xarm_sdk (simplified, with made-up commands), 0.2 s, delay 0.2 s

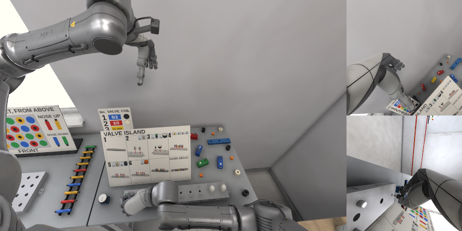R 308 256 68, 44 66 -61, -83 56 0, 0, tips 17 40 134, 17 62 135, 7 48 71, -11 46 63. L 570 186 539, 0 0 -100, -100 0 0, 104, tips 9 10 133, 25 -112 135, 6 -113 135, -11 -113 131. Base. Head 11 43. Camera 137 17 768, 72 13 -69, 18 -98 0
right.set_servo_cartesian([308.1, 256.5, 68.3, -179.9, 52.7, -123.9])
right.set_gripper_position(0)
right.move_thumb(16.7, 39.5, 134.1)
right.move_index(17.5, 62.2, 134.8)
right.move_middle(7.4, 47.6, 71.0)
right.move_ring(-11.3, 45.6, 63.1)
left.set_servo_cartesian([570.3, 185.8, 539.0, 179.9, 0.0, -90.0])
left.set_gripper_position(850)
left.move_thumb(8.8, 9.9, 133.1)
left.move_index(24.9, -112.5, 134.8)
left.move_middle(6.5, -112.6, 135.3)
left.move_ring(-11.4, -113.2, 131.3)
base.move(0.0, 0.0, 0.0)
head.move(10.6, 43.1)

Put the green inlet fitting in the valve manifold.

right.set_servo_cartesian([308.4, 256.3, 63.4, -179.8, 52.8, -123.8])
right.move_thumb(17.7, 46.4, 132.1)
right.move_index(18.2, 56.6, 133.0)
right.move_middle(7.3, 47.4, 71.6)
left.set_servo_cartesian([570.2, 185.8, 539.1, 179.9, 0.0, -90.0])
